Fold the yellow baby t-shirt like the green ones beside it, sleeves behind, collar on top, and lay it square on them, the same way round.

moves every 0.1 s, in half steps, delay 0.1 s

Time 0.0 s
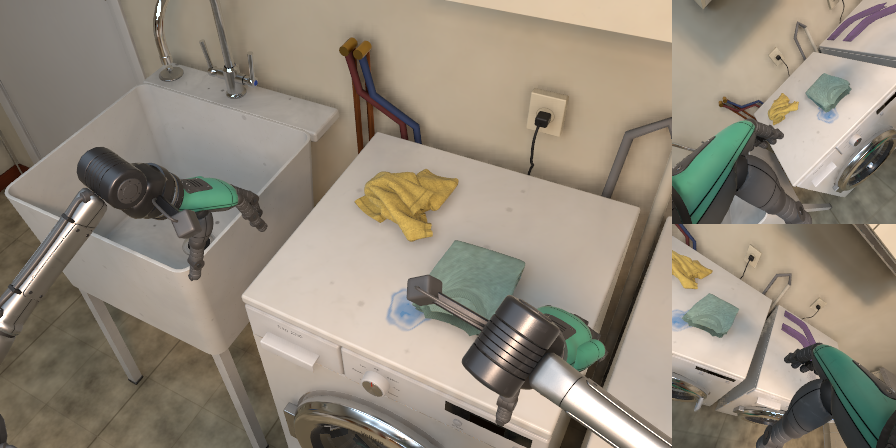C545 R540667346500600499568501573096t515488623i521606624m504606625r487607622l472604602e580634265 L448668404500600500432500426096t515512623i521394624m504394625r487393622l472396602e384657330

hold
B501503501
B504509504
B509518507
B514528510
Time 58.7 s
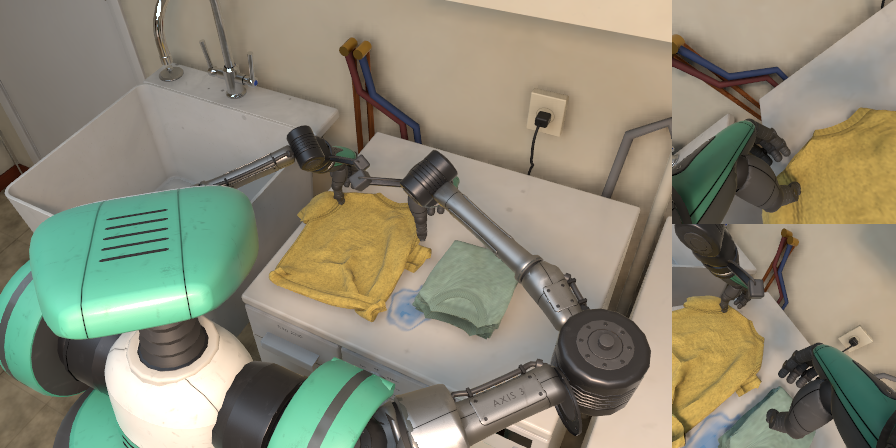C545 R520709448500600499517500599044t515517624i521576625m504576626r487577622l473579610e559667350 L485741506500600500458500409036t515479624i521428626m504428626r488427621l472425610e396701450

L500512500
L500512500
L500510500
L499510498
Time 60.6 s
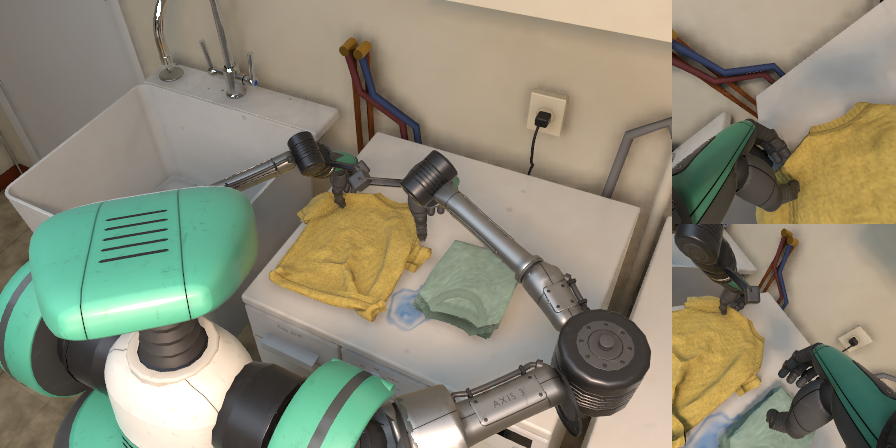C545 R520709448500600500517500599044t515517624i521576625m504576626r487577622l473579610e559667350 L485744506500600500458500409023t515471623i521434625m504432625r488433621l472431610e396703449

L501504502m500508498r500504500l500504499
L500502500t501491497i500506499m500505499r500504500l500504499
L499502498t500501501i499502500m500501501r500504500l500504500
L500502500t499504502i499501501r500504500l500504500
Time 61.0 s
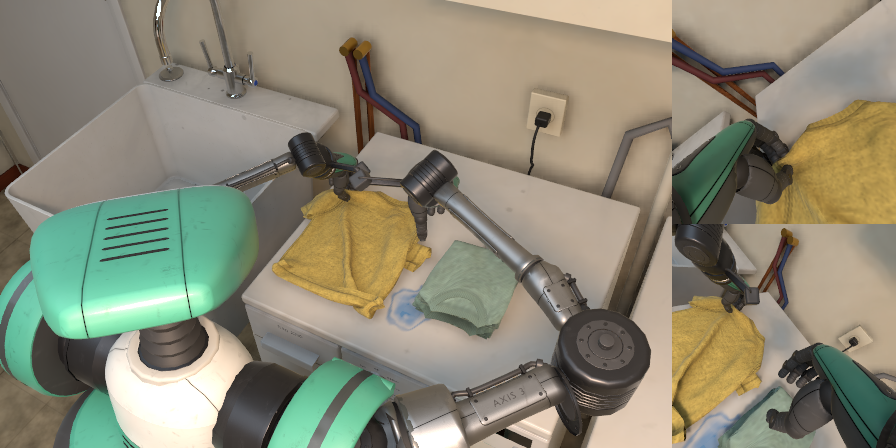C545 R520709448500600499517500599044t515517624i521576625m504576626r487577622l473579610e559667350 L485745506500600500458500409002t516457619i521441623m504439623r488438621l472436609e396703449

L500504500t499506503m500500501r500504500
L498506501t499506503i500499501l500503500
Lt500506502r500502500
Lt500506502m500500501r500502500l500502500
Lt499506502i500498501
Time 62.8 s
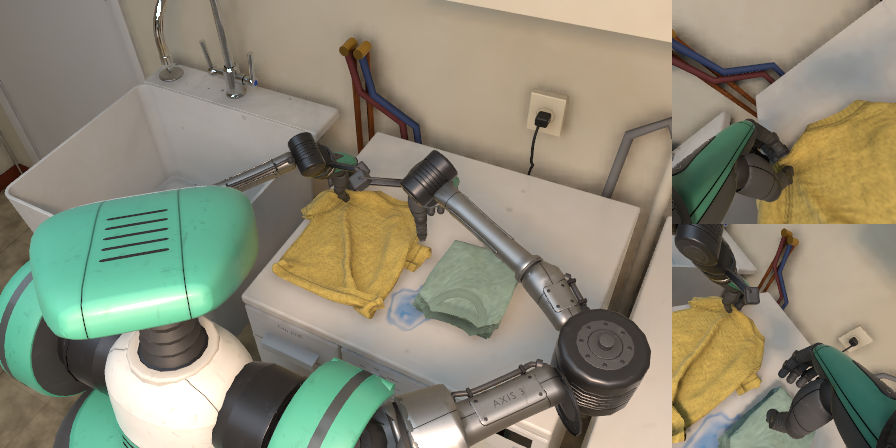C545 R520709448500600500517500599044t515517624i521576625m504576626r487577622l473579610e559667350 L485745506500600500458501409000t516457621i521442624m504442623r488441621l472439609e396703449

Lt501492497i499507498m500501500r500503500l500503500
L500504500t500496499i500505499m500500501
Lt500500501i500503500m500499501
L500506500t500502501i500501500r500501500l500501500
Lt500500501i500502500r500502500l500502500
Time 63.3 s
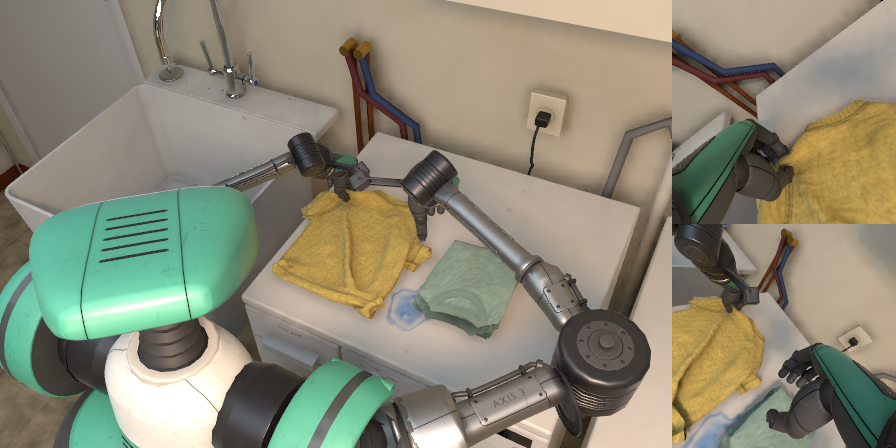C545 R520709448500600500517500599044t515517624i521576625m504576626r487577622l473579610e559667350 L485744506501600501458501409001t516458622i521443624m504442624r487445622l472443609e396703449

Lt500499500m500501500
Lt500495499i500504499m500502500
L500506500t502486494i499509497m500505499
Lt503478489i499514494m500507497
Lt503476488i499516494m500507497r500501500l500501500
L498504501t503475487
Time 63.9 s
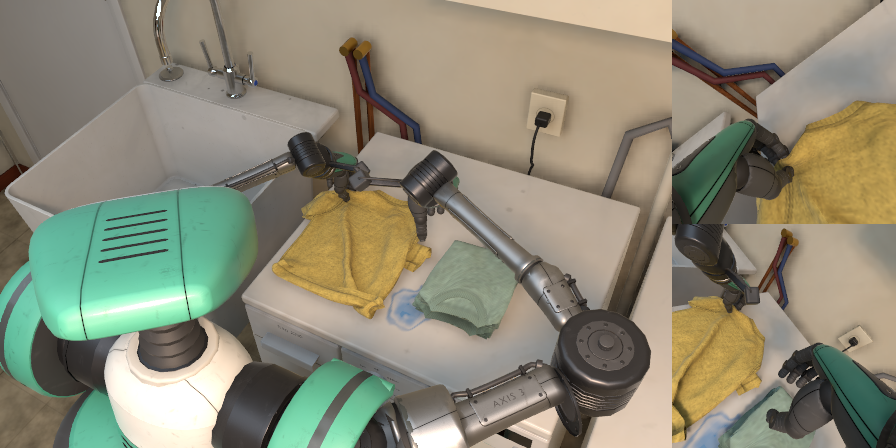C545 R520709448500600500517500599044t515517624i521576625m504576626r487577622l473579610e559667350 L485744506501600501458501409000t516457622i521443625m504445624r488446622l472444609e396703449

Li499517493m501506497r500501500
L498506501t503475487r500502500l500501500
Li499518493
L498506501i500518493m500507497r500501500
hold
Lt504474486l500501500
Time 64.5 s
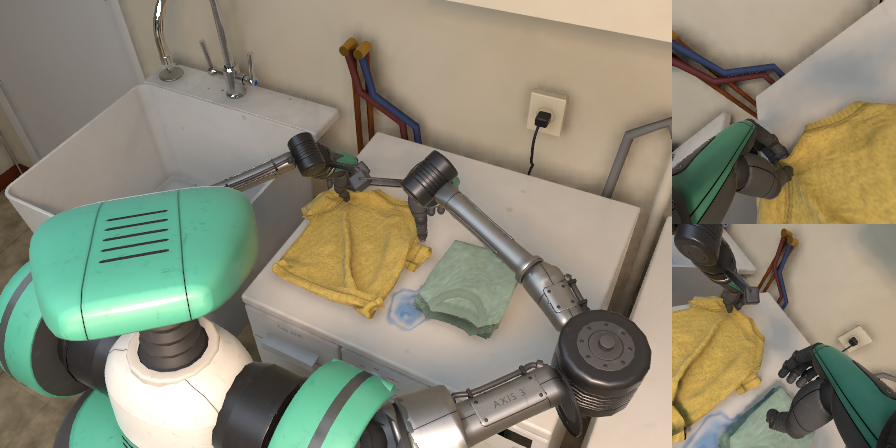C545 R520709448500600500517500599044t515517624i521576625m504576626r487577622l473579610e559667350 L485744506501600501458501409000t515457622i519442625m504445624r487448622l472446609e396703449

hold
hold
hold
R503508512r500499500 L496498501r500501500
R502518523t500501500m500499500l500499500 L493490503
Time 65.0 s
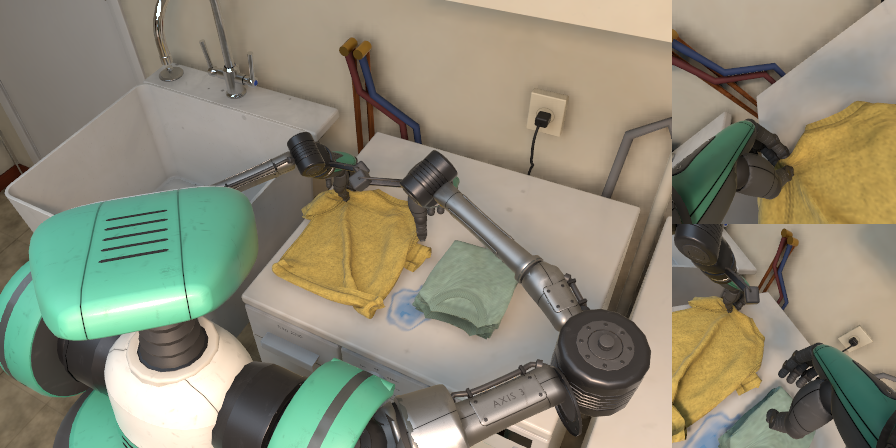C545 R520709448500600500517500599044t515517624i521576625m504576626r487577622l473579610e559667350 L485744506501600501458501409000t516457622i521443625m504446624r487448622l472446609e396703449

R503524529500498500500i500499500 L492486507
R503522529i499500500r500499500 L492484507i499518492
R502520527t500505500i500497500m500498500l500499500 L490488508
R503520525t500501500i499500500m500499500r500498500 L491492510
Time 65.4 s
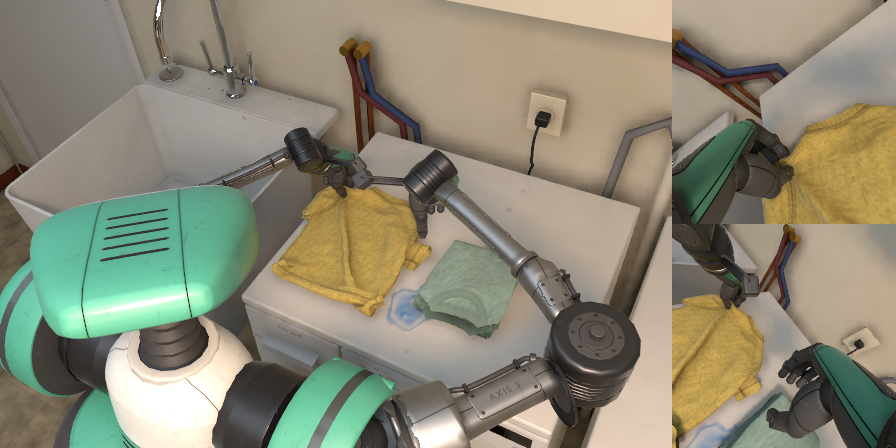C545 R520714454500600499516501599043t515518624i521576625m504575626r488576622l473578610e557669355 L483742508500600500458500409000t516456622i522443625m504446624r488449622l472446609e395702450

R504522526t500504500i500497500m500498500l500499500 L489496511
R504522526500498500500t500501500i500499500m500499500 L487496511
R504520526t500499500l500499500 L488496513
R504520526t500499500r500499500l500498500 L488496513
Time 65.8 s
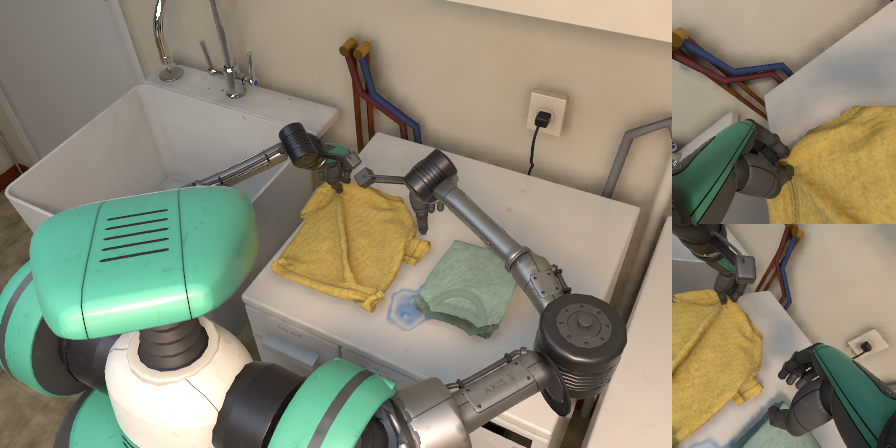C545 R521718459500600499515501599037t515521624i521573625m504574625r488575622l473577609e556670359 L481741510500600500458500409000t516456622i522443625m504446624r488449622l472446609e394701450

R502520527 L486496514
R504520526502500499500r500498500 L485498517
R502520527t500505499i500498499m500498499r500499500l500499500 L484500519
R503520525502498499500t500501500i500499500m500499500 L485500517
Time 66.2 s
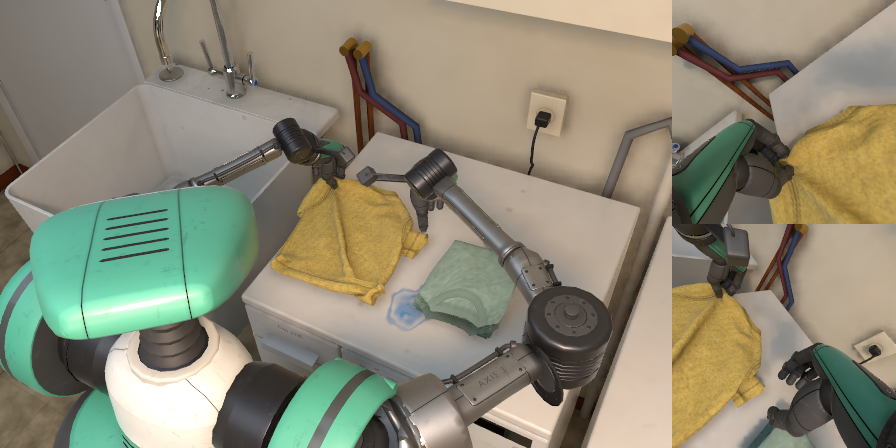C545 R522723466500600499515500599038t515520624i521573625m504573625r488573622l473576609e553673364 L478740513500600500458500409000t516456622i522443625m504446624r488449622l472446609e392701450

R501512514t500504500i500498500m500499500 L491498510
R502504506t500498500i500500501
hold
Rt500498500 L499500498
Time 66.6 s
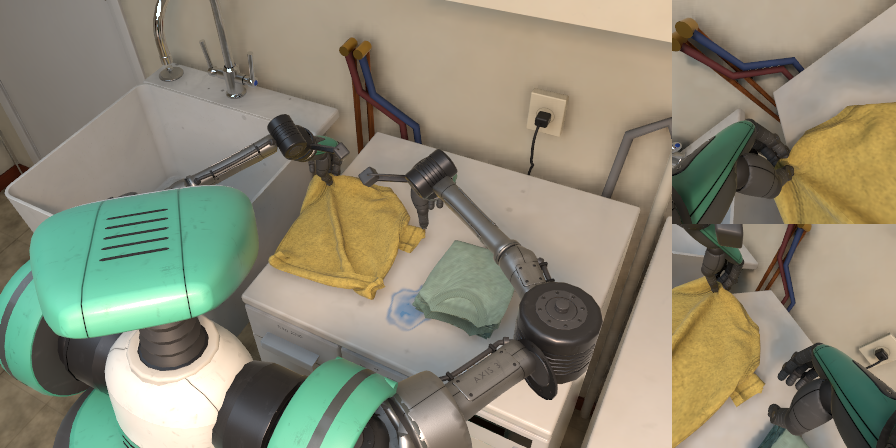C545 R522725469500600500514500599034t515523624i521572626m504572625r488573622l473575609e552674365 L476740515500600500458500409000t516456622i522443625m504446624r488449622l472446609e392700450

hold
hold
L500500500
R499498498 L498500501
hold
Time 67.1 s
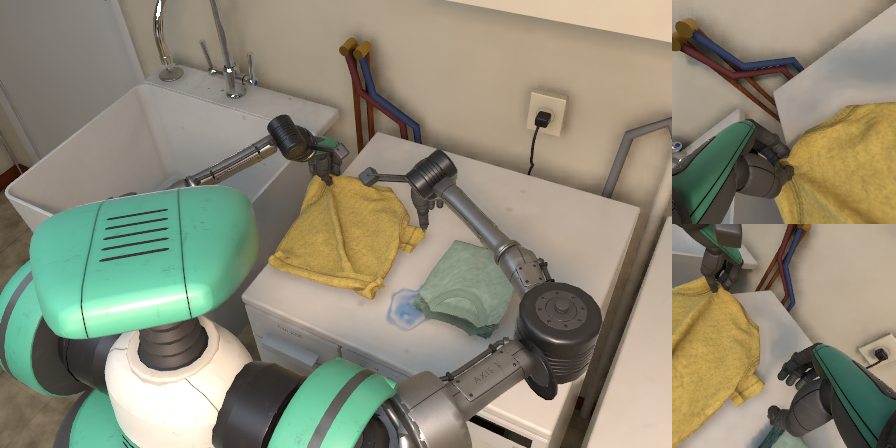C545 R522725469500600500514500599036t515521624i521572626m504572625r488573622l473575609e552674365 L476740515500600500458500409000t516456622i522443625m504446624r488449622l472446609e392700450

L500500500
hold
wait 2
R495510508500506500500
R489522517501514502500
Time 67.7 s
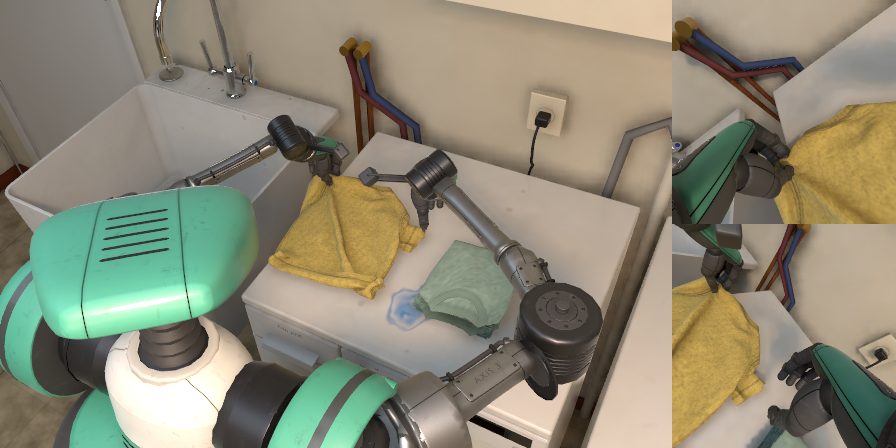C545 R522725469500600500514500599036t515521624i521572626m504572625r488573622l473575609e552674365 L476741515500600500458500409000t516456622i522443625m504446624r488449622l472446609e392700450

R488528520500516500500
R492528518500516500500
R492526514500516500500
R494526511500516500500t500499500i500501500m500501500
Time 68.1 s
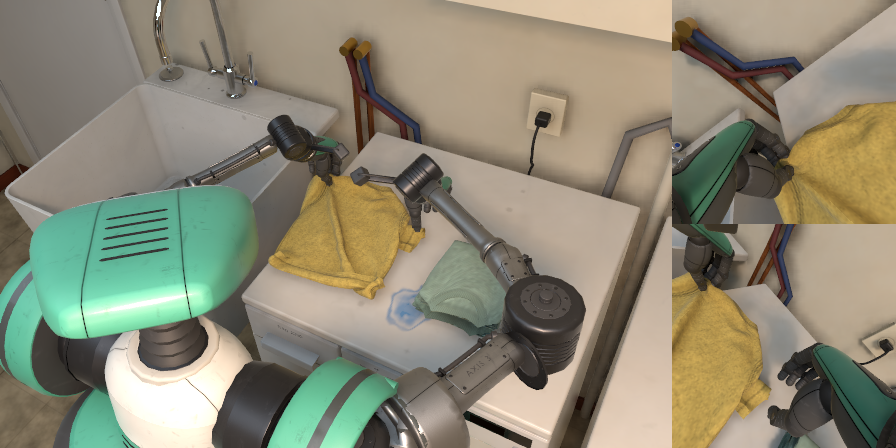C545 R520732473500600500527500596036t515521624i521572626m504572625r488573622l473575609e548676371 L476741515500600500458500409000t516456622i522443625m504446624r488449622l472446609e392700450

R495526508500512500500
R496528506500510500500r500501500l500501500
R495528504500510500500
R496526501500508500500
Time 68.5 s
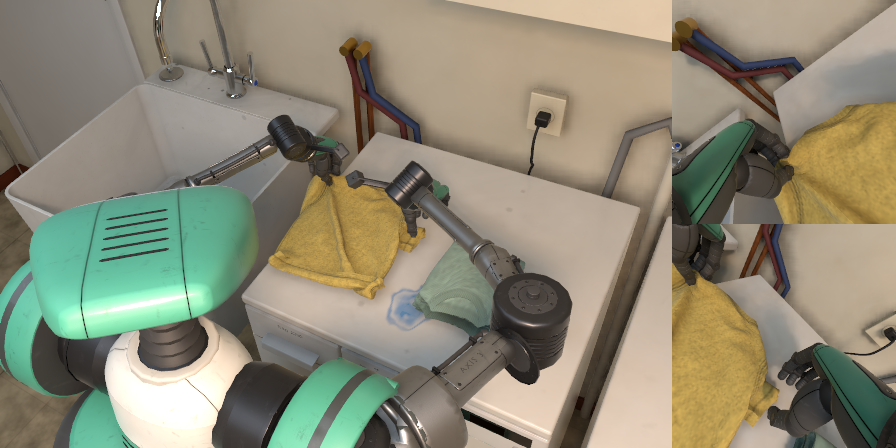C545 R519737474500600500535500594037t515521624i521573626m504573625r488573622l473575610e546678373 L476741515500600500458500409000t516456622i522443625m504446624r488449622l472446609e392700450

R500514500500506500500
R500504500
hold
hold
hold
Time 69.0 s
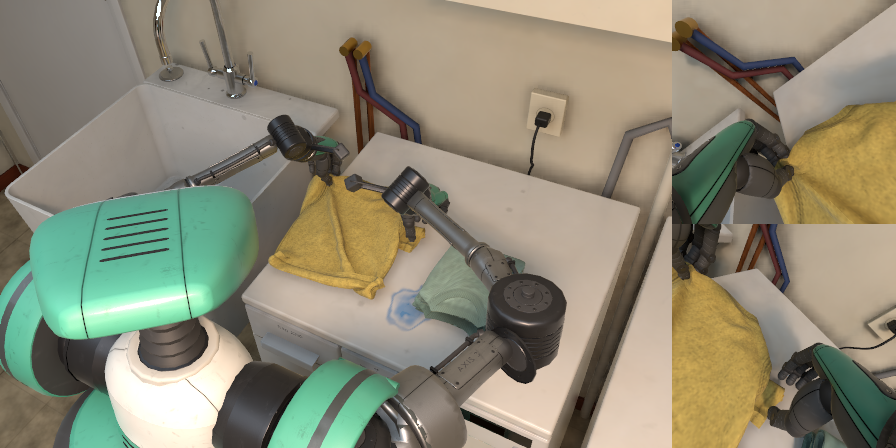C545 R519740475500600500538501592038t515521624i521573626m504573625r488574622l473576610e545680374 L476741515500600500458500409000t516456622i522443625m504446624r488449622l472446609e392700450

R500504500
R500510500
R500512500
R499510498
R499510498
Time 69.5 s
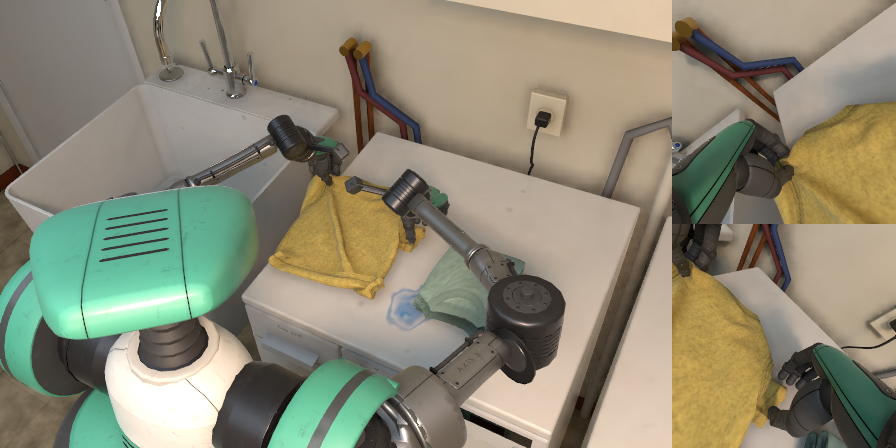C545 R519742475499600500538501592038t515521624i521573626m504573625r488574622l473576610e545681374 L476741515500600500458500409000t516456622i522443625m504446624r488449622l472446609e392700450

R500512500
R500512500
R500510500
R500510500
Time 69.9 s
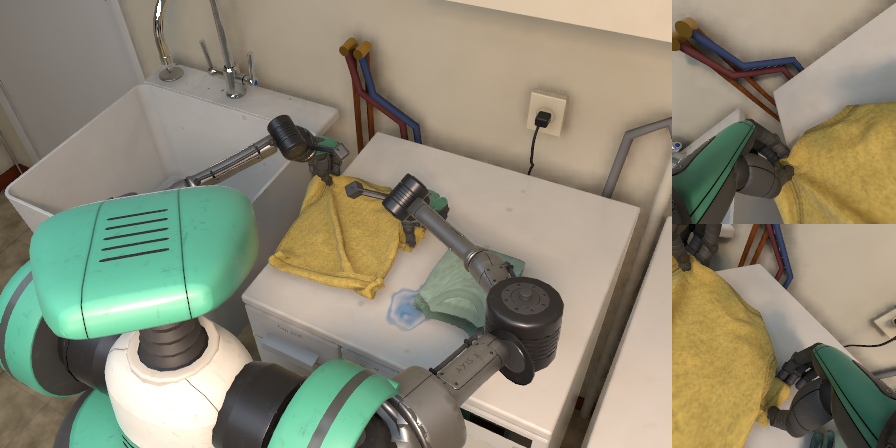C545 R518744475500600500538501592038t515521624i521573626m504573625r488574622l473576610e545682375 L476741515500600500458500409000t516456622i522443625m504446624r488449622l472446609e392700450

R500512500
R500500500
hold
hold
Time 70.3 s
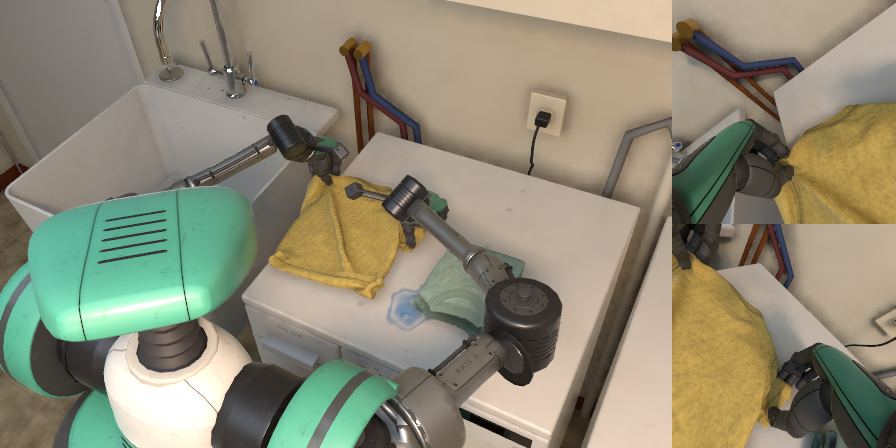C545 R518744475499600499538501593038t515521624i521573626m504573625r488574622l473576610e545682375 L476741515500600500458500409000t516456622i522443625m504446624r488449622l472446609e392701450

hold
Rt501500501
hold
hold
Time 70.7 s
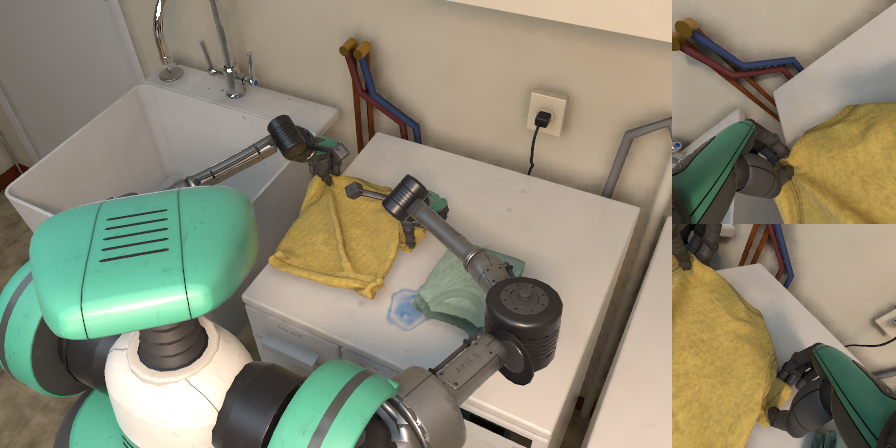C545 R518744475499600500538501592038t515520625i521573626m504573625r488574622l473576610e545682375 L476740515500600500458500409000t516456622i522443625m504446624r488449622l472446609e392700450

Rt501500500
Rt501503500i500498500r500497500l500497500
R499504498t501507499i500496499m500498500r500493500l500493500
Rt501511498i500494499
Rt501511498i500494499m500497500r500495500
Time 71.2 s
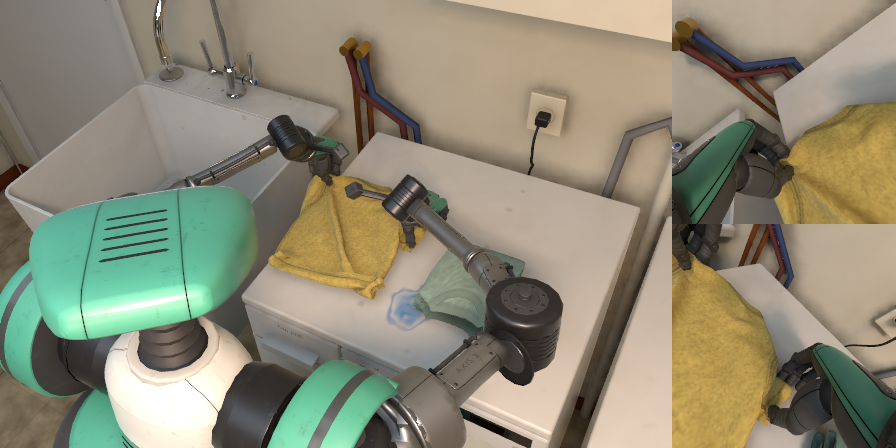C545 R518744475499600500538501593033t515524624i521570625m504572625r488569622l472571610e545682375 L476740515500600500458500409000t516456622i522443625m504446624r488449622l472446609e392700450

Rt501512497i500494499m500496499l500497500
Rt501514496i500492498m500495498r500498500
R500502500t500508498i500495499m500496499r500497500l500497500
R500502500t500500501i500498500r500497500l500497500
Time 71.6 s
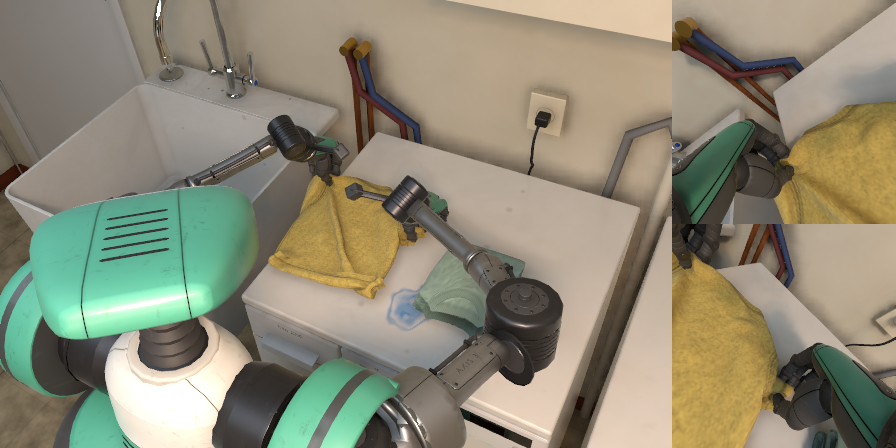C545 R518745475499600499538501592009t516540620i521561623m504567624r488565622l472567610e545682375 L476741515500600500458500409000t516456622i522443625m504446624r488449622l472446609e392701450

Rt499494502i500502501r500497500
R500502500t499494502m500500501r500497500l500497500
R500504500t499494502i500502501
Rt499494502
hold
Rr500499500l500499500
hold
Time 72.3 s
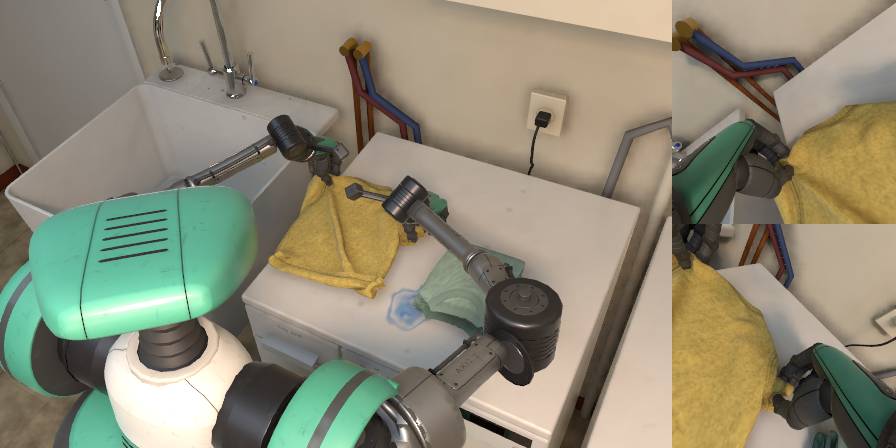C545 R518745475499600500538500592014t515536622i521563625m504566625r488560622l472562610e545682375 L476741515500600500458500409000t516456622i522443625m504446624r488449622l472446609e392700450

Rt500494501i500501500r500502500l500501500
Rt500494502m500498500r500504500l500504500
Rt500499501i500499500m500499500r500500499l501500500
Rt501505499i500496499m500498499r500498500l500499500
Rt501511497i500493498m500497499
R502504499t502516495i500491498m500496499l500499500
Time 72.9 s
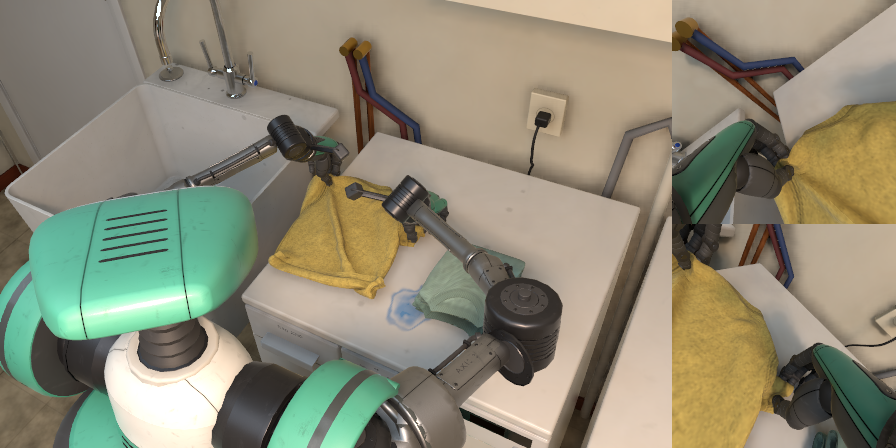C545 R518745475499600500538500592013t515536623i521562625m504565625r488561621l473563610e545682375 L476740515500600500458500409000t516456622i522443625m504446624r488449622l472446609e392701450

Rt502520491i500489496m500494498r500499500l500499500
Rt502520490i499488496m500494498r500498500l500498500
R500504500t503521489i499486495m500494498l500497500
Rm500494498r500498500
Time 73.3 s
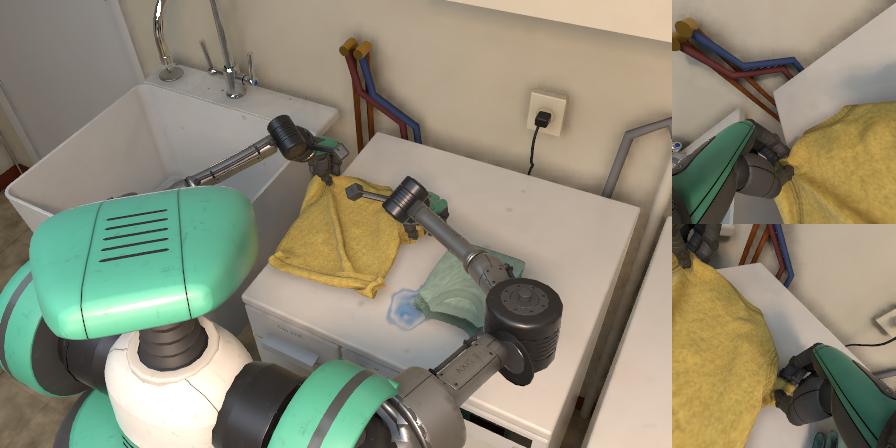C545 R518745475499600500538500593002t516543621i521559624m504561623r488559622l472561610e545682375 L476741515500600500458500409000t516456622i522443625m504446624r488449622l472446609e392701450

Rt503521490
Rt503522489i499485494m500494498r500498500l500499500
Rl500499500
Rt503523488i499484494m501493498
Rr500499500l500499500
hold
Rt503524488r500499500l500499500
Ri500484494
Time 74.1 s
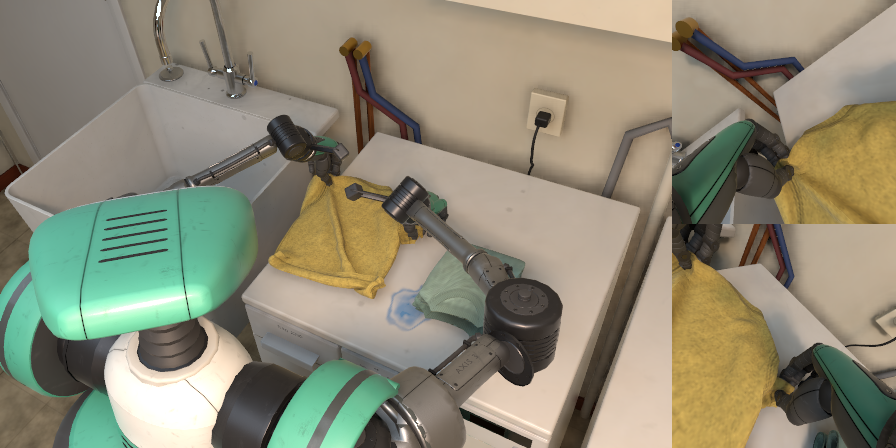C545 R518745475499600500538500593001t516543622i521558625m505559624r488555622l472557610e545682375 L476740515500600500458500409000t516456622i522443625m504446624r488449622l472446609e392700450

hold
R502506499i500483494r500499500l501499500
Rm500493498
Rt503525487m500493497
Ri499483493m500492497r500499500l500499500
Rt503526487
R502504499
R506496498 L500498500
R510488498i499482493l500499500 L501496502
R513480499 L501494502
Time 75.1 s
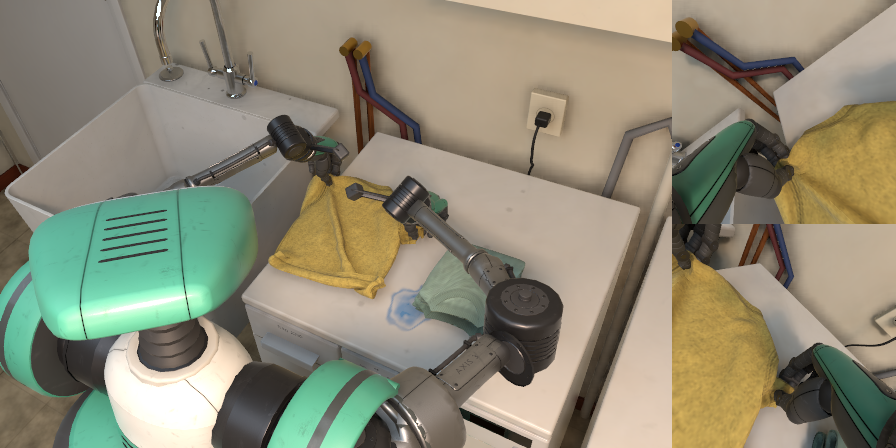C545 R519744474500600500538500592001t516543622i521559625m504559624r488554622l473556610e545681374 L476740515500600500458500409000t516456622i522443625m504446624r488449622l472446609e392700450

R513480499 L500492500
R514484499t503526487r500499500
R516486498500502500500m500492497 L500494500
R516488498 L500496500
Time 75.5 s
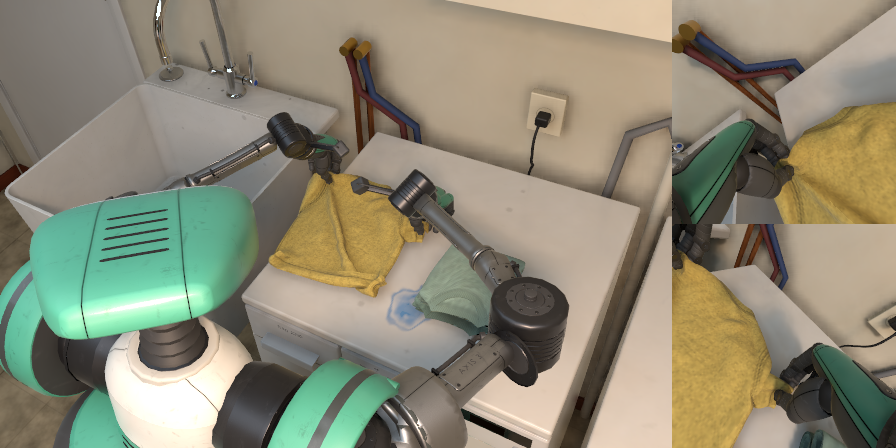C545 R522741474500600500538500592000t516543622i519559625m504558624r488554622l472555610e546680373 L476739515500600500458500409000t516456622i522443625m504446624r488449622l472446609e392700451

R516488498500502500500i501480492 L500494500
R519488499500504500500t503526486r500499500l500499500 L500494500
R522490500t503527486i499480492 L500494500
R522492500499502498500m501492497 L500494500
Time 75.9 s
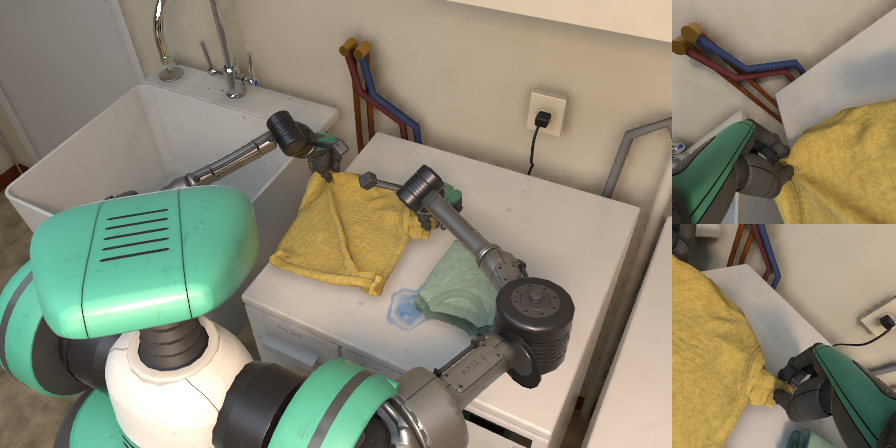C545 R526738474499600500540501592000t517544622i525558626m504557624r488553622l472555610e547679372 L476738516500600500458500409000t516456622i522443625m504446624r488449622l472446609e392700451

R523492498499502498500 L500494500
R523494498500504500500m501493497r500499500l500499500 L500494500
R521496498i500479491
R511498500
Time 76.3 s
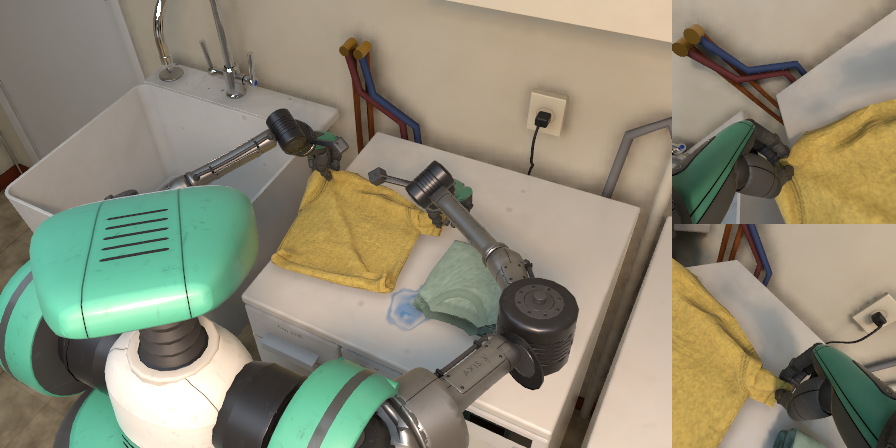C545 R531737474500600499542501591000t515545622i520559626m504556624r488552622l472554610e548678371 L476737516500600500458500409000t516456622i522443625m504446624r488449622l472446609e392699451

R504498500
Ri494480492
hold
L499498498
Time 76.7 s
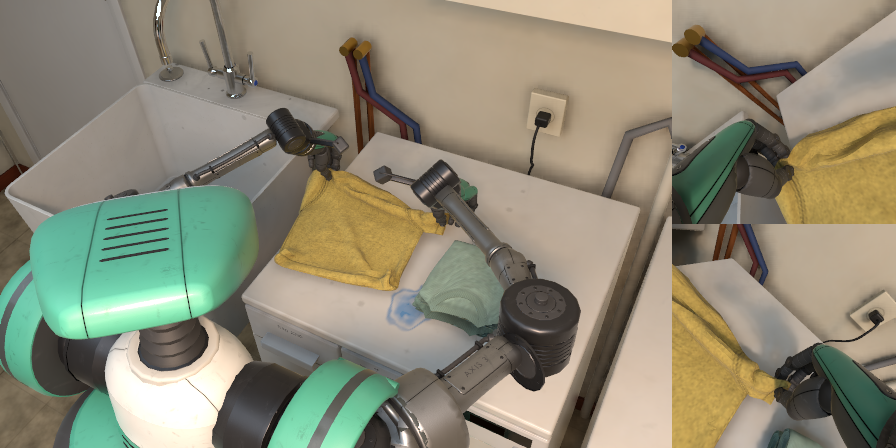C545 R532737474500600499542501591000t516546622i523559626m504555624r488551622l472553610e548678371 L476737516500600500458500409000t516456622i522443625m504446624r488449622l472446609e392699451

Rm501493497
Ri499478491
hold
Rt504525487
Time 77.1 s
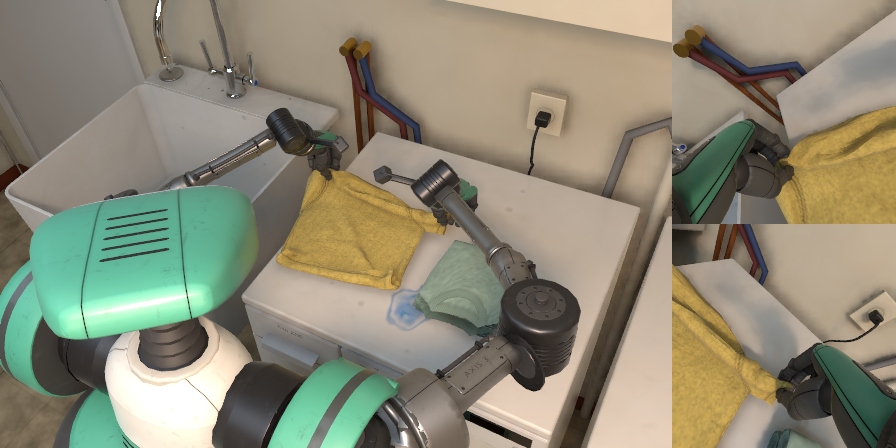C545 R532737474500600499542501591000t516546622i526558626m504555624r488551622l472553610e548678371 L476737516500600500458500409000t516456622i522443625m504446624r488449622l472446609e392699451

Ri492481492r500499500l500499500
R494502496i491483492 L500500500
R485504489i493481492 L500504500
R478508483t505524487i498478491 L502506499
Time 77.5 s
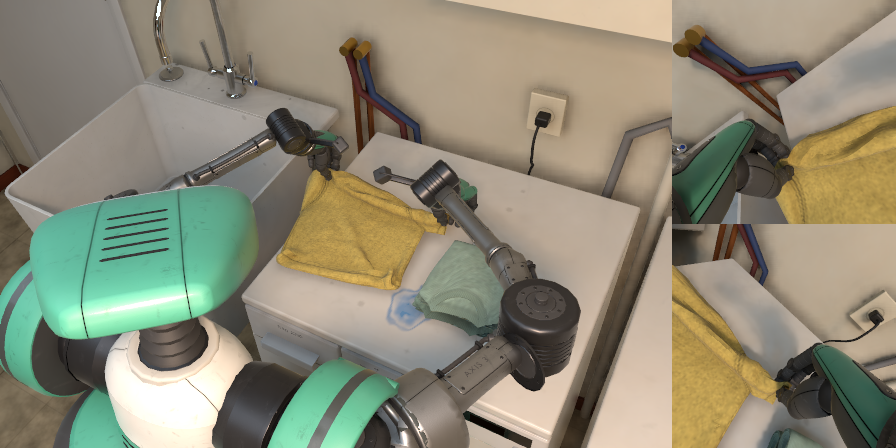C545 R531737474500600499542501591000t514548621i522559626m504556625r488551622l472553610e549678370 L476737516500600500458500409000t516456622i522443625m504446624r488449622l472446609e392699451

R476508482m501491496 L504508499
R478508481 L504508499
R481506484 L502508499
R484506487 L502508499
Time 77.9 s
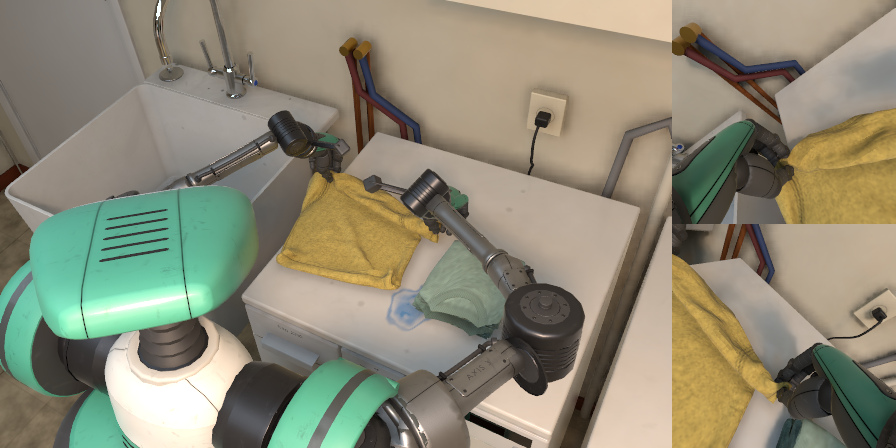C545 R526739470500600500542500591000t514548622i523559627m504557625r488550622l472552610e550679369 L477739516500600500458500409000t516456622i522443625m504446624r488449622l472446609e393700451

R488504492 L502508499
R492502495t505523488i497479491 L502508499
R494500496t503512494i498486494m501494497r500503500l500503500
R497500497t502495501i498496498m500500499r500507500l500507500
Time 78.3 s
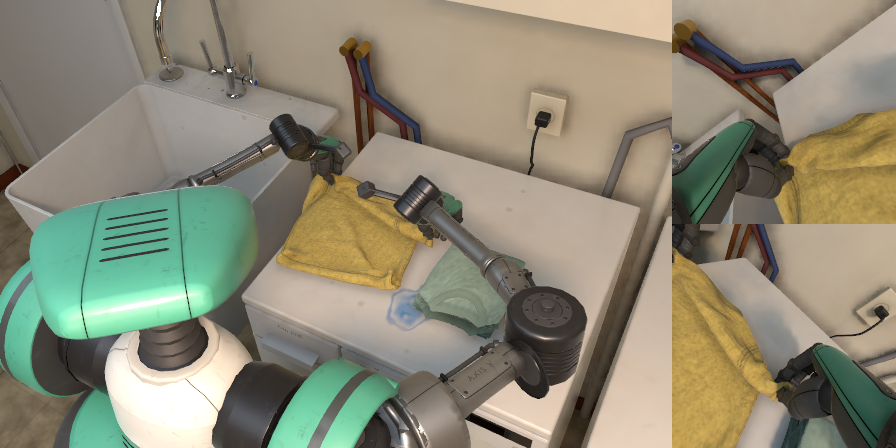C545 R524740468500600500542500591000t514548622i523559627m504557625r488550622l472552610e550679368 L477741515500600500458500409000t516456622i522443625m504446624r488449622l472446609e393701450

Rt501485503i498502499m500505500r500507499l500510500
Rt501483503i498503499r500508500
Rt501486502i499503499m501505501r500506500l500505500
Rt500495500i500502499
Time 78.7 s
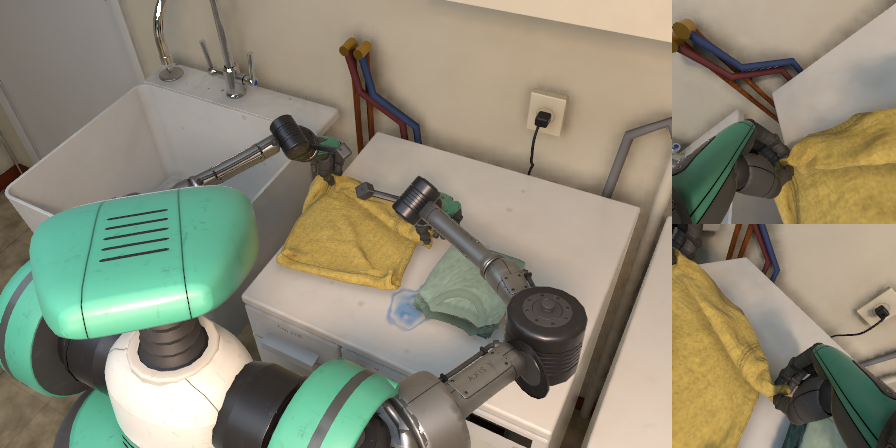C545 R524740468500600500542500591013t515533624i521561625m504561625r488559621l472562610e550679368 L477741515500600500458500409000t516456622i522443625m504446624r488449622l472446609e393701450

Rt500501500m501502500
R497498499t500499500i500505500m500505500r500504500l500504500
Rm500505500
Ri499504500m500504500
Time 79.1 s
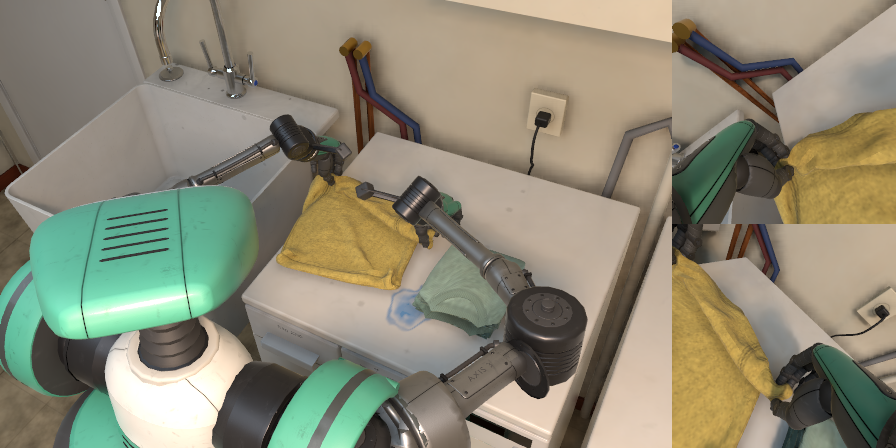C545 R524740468500600499542501591017t515531624i521563625m505564625r488563621l472564610e550679368 L477741515500600500458500409000t516456622i522443625m504446624r488449622l472446609e393701450

Rm500502500
R500498500t500496500i500504500m500505500r500504500l500504500
Ri500504501
R498494501t500496500i500505501m500505500r500504500l500504500
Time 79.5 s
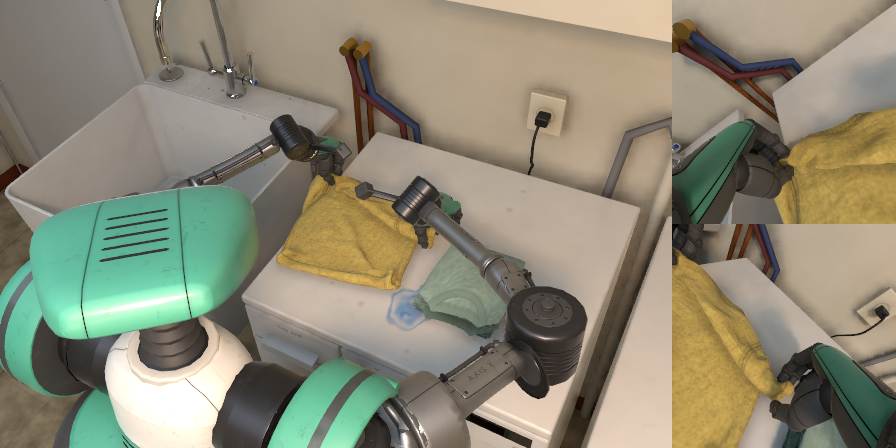C545 R524740468500600500542500591029t515526625i521570625m504571625r488568621l472570610e550679368 L477741515500600500458500409000t516456622i522443625m504446624r488449622l472446609e393701450

R498486501
R496478501t500497500i500503500m500503500r500503500l500503500
R497468503m500501500r500502500
R496464506t500497500i500502500m500502500r500502500l500503500
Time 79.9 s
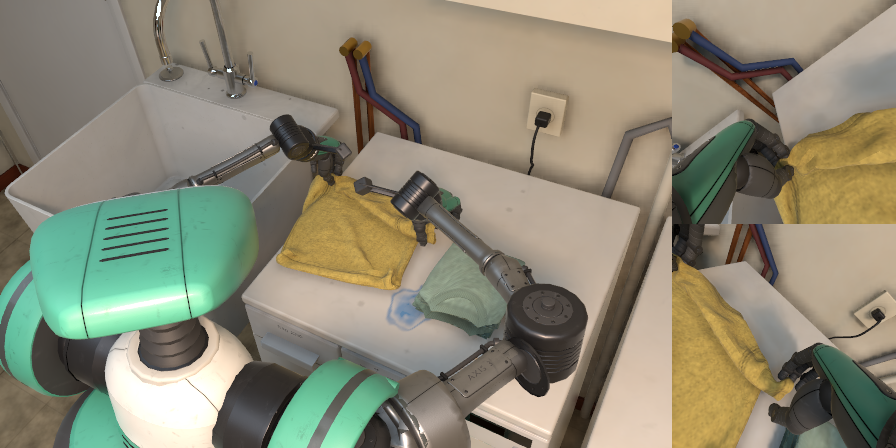C545 R523735468500600500542500591036t515523625i521574626m504574625r488571621l472573610e550677369 L477741515500600500458500409000t516456622i522443625m504446624r488449622l472446609e393701450

R496466506m500501500
R495472508500502500500m499500500r500501500
R494480517500508500500i501499499m500499500
R493488526500514500500m500498500
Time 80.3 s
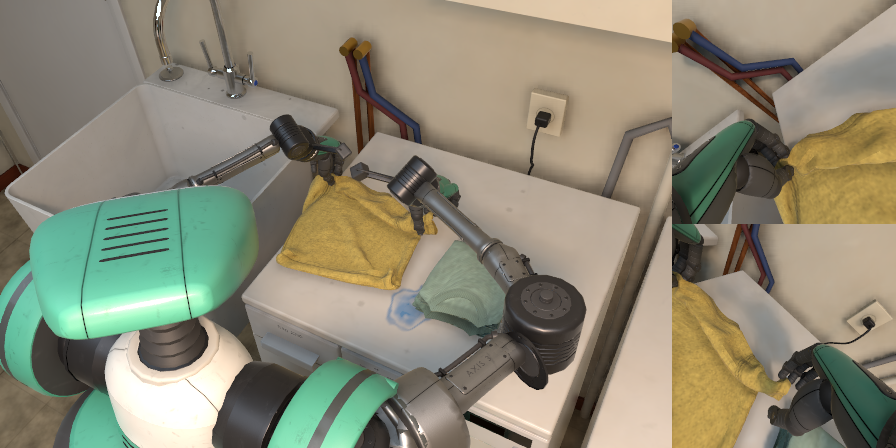C545 R522729471500600500544500590038t515522625i521574626m504575625r488573621l472575610e548675371 L477741515500600500458500409000t516456622i522443625m504446624r488449622l472446609e393701450

R491490538502516499500i500498500m500498500
R491490549502516499500m500498500
R490492557502516499500
R490494551502514499500
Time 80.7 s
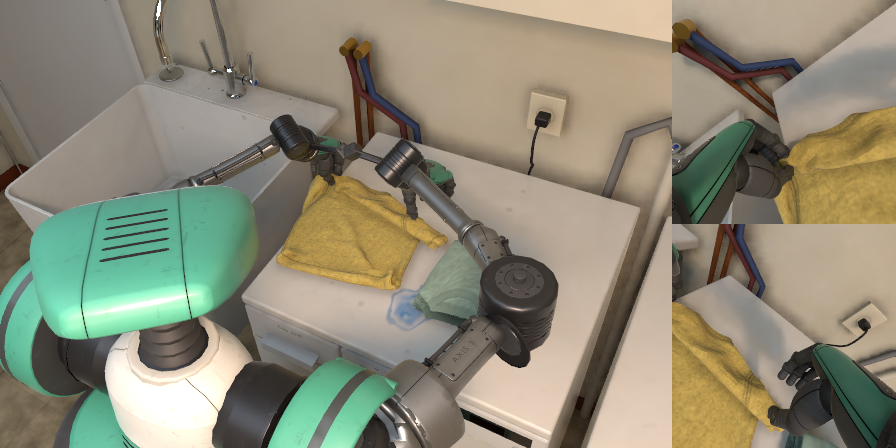C545 R520728479500600500553500585036t515521625i521573625m504573625r488573621l472575610e543675378 L477741515500600500458500409000t516456622i522443625m504446624r488449622l472446609e393701450

R494496528
hold
hold
R501498497500500500500
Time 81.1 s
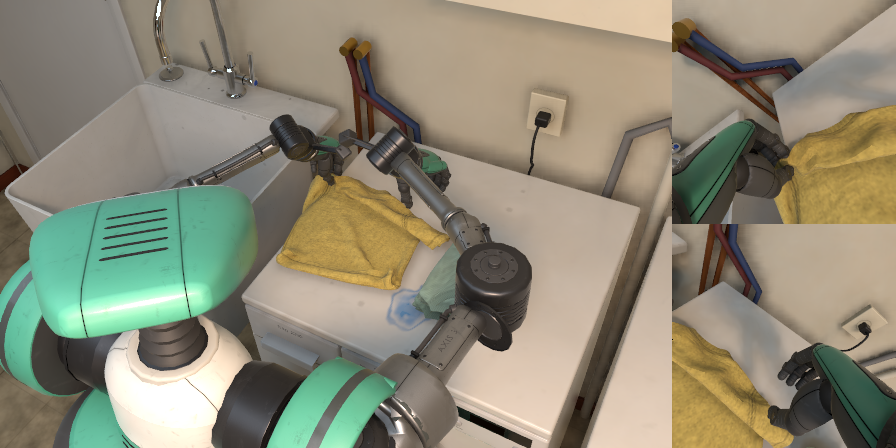C545 R519728485500600500557500582036t515521625i521573626m504572625r488573621l472575610e536674384 L477741516500600500458500409000t516456622i522443625m504446624r488449622l472446609e393701450

hold
hold
R496508506500498500500t500501500i500499500m500499500r500499500l501499500 L498498501497504493500
R495516510500494500500t500502500i500497500m500498500r500498500l501498500 L496498501492506486500
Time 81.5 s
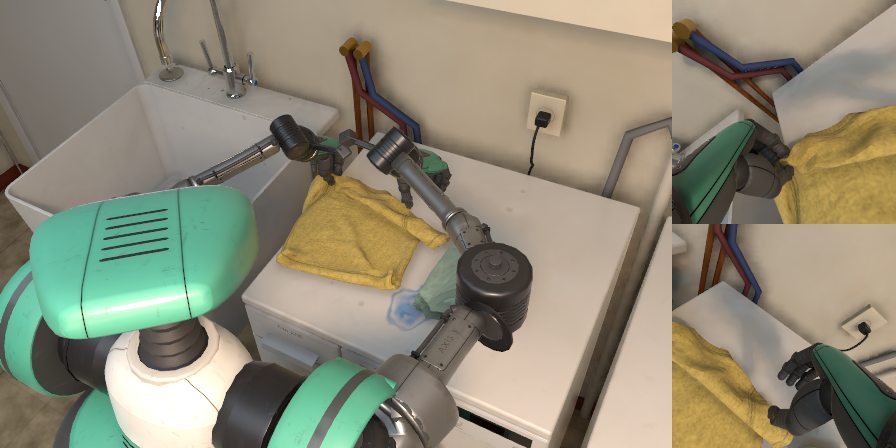C545 R519728485500600500557500582036t515522625i521573626m504572625r488573621l472575610e536674384 L477741515501600500457500409000t516456622i522443625m504446624r488449622l472446609e393701450

R494518513500494500500t501506499 L494498502490508480500
R492518514500494500500t500502500m500498500 L496498501490508480500
R492518512500494500500t500505499i500497499r500498500l500498500 L496498501490508480500
R494518511500494500500t501510498i500494499m500497499r500497500l500497500 L495498504491506482500
